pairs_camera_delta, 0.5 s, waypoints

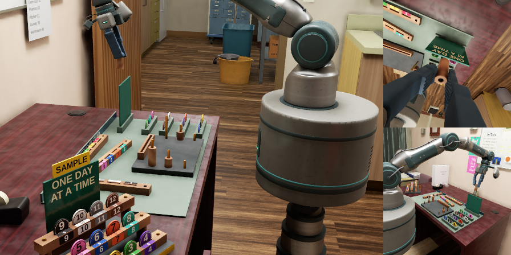R -243 -251 1669, 29 90 32, 6 -35 94, 21. Base. Camera 616, 3 -94 -35

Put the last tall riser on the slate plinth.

position x=+111 y=+92 z=-71 rotation rx=+0.4 ry=-10.9 rz=-4.3 grip=-21 | base forward=+0 left=+0 turn_left=+0.0
